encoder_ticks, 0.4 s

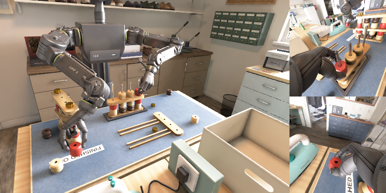R joints 91 23 -116 55 59 -79 151, 705 -310 132, 49 -8 -87, -16 -99 0, 31, tips 13 16 104, 20 60 105, 5 61 105, -9 35 47, -18 35 42. L joints 75 60 -91 127 63 -40 60, 431 79 140, -20 -43 -88, -91 41 0, 33, tips 13 -15 105, 21 -60 105, 5 -60 105, -8 -36 47, -18 -35 42. Torso joints 798. Base. Camera 1161 -347 526, -75 48 -45, 51 86 5
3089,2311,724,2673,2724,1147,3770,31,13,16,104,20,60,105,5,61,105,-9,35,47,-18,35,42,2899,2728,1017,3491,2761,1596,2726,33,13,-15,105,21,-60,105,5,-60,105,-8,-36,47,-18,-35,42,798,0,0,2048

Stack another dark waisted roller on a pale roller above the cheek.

3234,2411,665,2987,2698,1217,3721,16,15,46,95,18,46,101,5,47,100,-9,35,47,-18,34,43,2913,2759,1012,3474,2827,1614,2655,43,13,-10,105,21,-67,106,5,-67,105,-8,-35,48,-18,-34,43,799,0,0,2048
